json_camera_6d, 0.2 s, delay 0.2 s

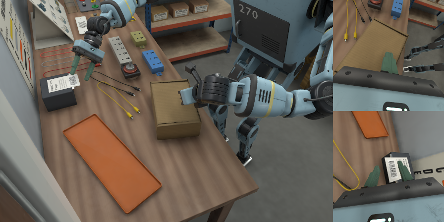R -335 -140 990, -32 94 -9, -65 -29 -70, 50. L 70 -56 896, -30 0 95, 91 -28 29, 0. Base. Camera 729, 2 -68 -73
{"right": {"position": [-0.335, -0.140, 0.990], "rotation": [0.685, 0.166, -0.710, -0.655, -0.288, -0.699], "gripper": 0.050}, "left": {"position": [0.070, -0.056, 0.896], "rotation": [-0.270, -0.959, -0.084, 0.914, -0.283, 0.292], "gripper": 0.000}, "base": [0.000, 0.000, 0.000]}

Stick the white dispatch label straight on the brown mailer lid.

{"right": {"position": [-0.355, -0.140, 0.980], "rotation": [0.680, 0.170, -0.713, -0.657, -0.292, -0.695], "gripper": 0.050}, "left": {"position": [0.024, -0.028, 0.840], "rotation": [-0.271, -0.959, -0.083, 0.913, -0.284, 0.292], "gripper": 0.000}, "base": [0.000, 0.000, 0.000]}
